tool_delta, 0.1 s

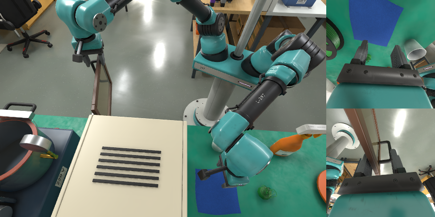R -268 459 543, 1 100 -1, -99 1 -15, 47. L 213 605 144, -1 100 0, -6 0 100, 59. Camera 1587, 0 83 56, 100 0 0

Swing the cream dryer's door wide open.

R501500471499500498500 L501491525500500505500
